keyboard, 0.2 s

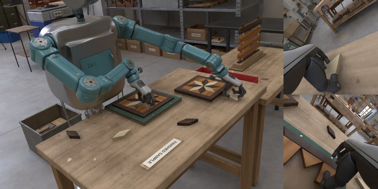R -44 636 1189, 3 100 2, 65 -1 -76, 30, tips 16 16 107, 16 78 108, 7 44 69. L 412 679 1250, 0 100 0, -96 0 29, 21, tips 16 -21 107, 17 -72 108, 6 -44 74. Base. Camera 687, -5 43 90, 99 12 0

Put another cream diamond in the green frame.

R> a31 r1 s45 e6 middle 0 -1 3 L> r1 x16 thumb 0 -5 0 index 1 4 -2 middle 0 0 -2
